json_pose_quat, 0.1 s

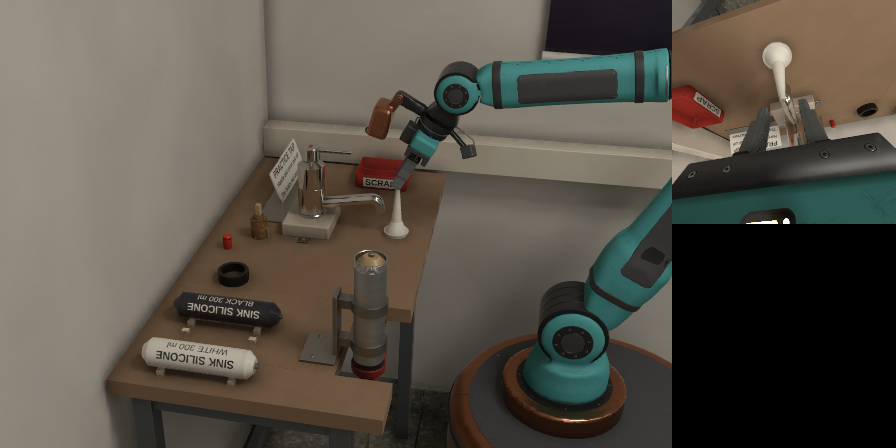R 422 93 130, 45 11 -89, -25 97 0, 38. Camera -218 1541 891, 42 -77 -48, -88 -48 0
{"arm": {"position": [0.422, 0.093, 0.130], "rotation": [0.238, -0.125, 0.963, 0.029], "gripper": 0.038}}

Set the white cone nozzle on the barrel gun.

{"arm": {"position": [0.423, 0.093, 0.115]}}
